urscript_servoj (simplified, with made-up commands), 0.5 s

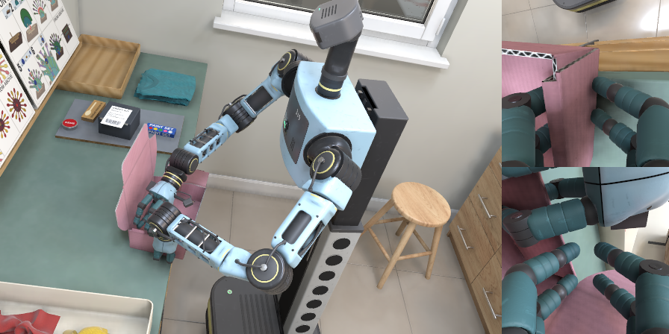R joints 26 18 -57 92 37 -30 -5, 501 103 900, 48 74 -47, 27 38 88, 12, tips 19 -13 130, 19 16 131, -19 16 131, -19 -16 131. L joints 38 41 -60 94 71 -75 -64, 430 130 827, -9 -33 -94, 25 91 -34, 10, tips 19 13 128, 19 -12 128, -19 -13 128, -19 13 128. Torso joints 760. Base. Camera 506 1050 1960, -21 -74 -64, -98 12 18
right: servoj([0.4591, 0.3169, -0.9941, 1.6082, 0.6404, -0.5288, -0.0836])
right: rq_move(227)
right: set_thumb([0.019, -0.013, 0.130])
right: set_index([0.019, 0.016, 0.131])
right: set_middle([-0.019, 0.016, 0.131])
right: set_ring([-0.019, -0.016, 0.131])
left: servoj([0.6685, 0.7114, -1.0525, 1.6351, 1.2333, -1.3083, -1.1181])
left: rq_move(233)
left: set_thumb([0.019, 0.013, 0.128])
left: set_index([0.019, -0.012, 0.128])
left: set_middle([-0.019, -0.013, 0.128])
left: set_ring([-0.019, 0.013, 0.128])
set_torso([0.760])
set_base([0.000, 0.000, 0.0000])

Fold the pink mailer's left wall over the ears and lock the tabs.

right: servoj([0.4620, 0.3184, -1.0031, 1.5880, 0.6376, -0.5279, -0.0957])
right: rq_move(148)
right: set_thumb([0.018, -0.048, 0.133])
right: set_index([0.019, 0.016, 0.132])
left: servoj([0.6730, 0.7103, -1.0488, 1.6277, 1.2433, -1.3145, -1.1262])
left: rq_move(235)
left: set_thumb([0.019, 0.014, 0.129])
left: set_ring([-0.019, 0.011, 0.128])
set_base([0.000, 0.000, -0.0001])
